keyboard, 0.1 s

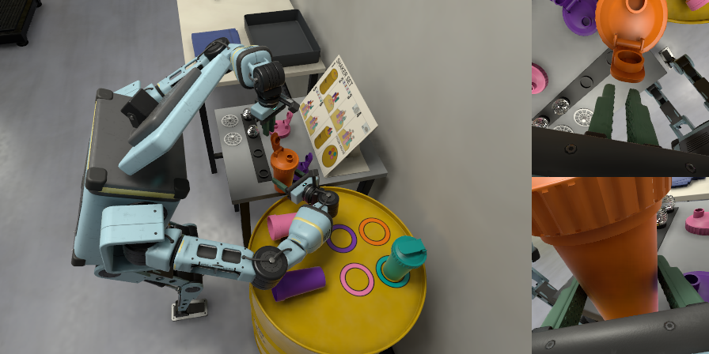R 70 971 728, -66 21 72, 74 1 67, 71. L 14 791 777, 1 100 -1, -67 0 -74, 14. Base. Camera 1078, 1 80 60, 100 -1 0

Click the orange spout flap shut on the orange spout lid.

R> x10 L> d1
